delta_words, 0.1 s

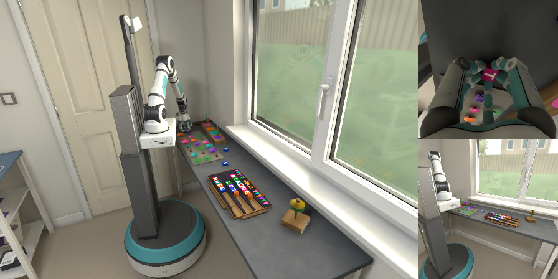R -246 757 1836, 1 100 -3, 97 -2 -24, 30, tips 0 -22 147, 22 -7 147, 14 19 147, -14 19 147, -20 -7 147. Base. Camera 776, -2 42 91, 100 6 0

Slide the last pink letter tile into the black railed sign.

R up 6 near 1 close 17t500506496i489504494m493491494r507491495l509504495 B500500500
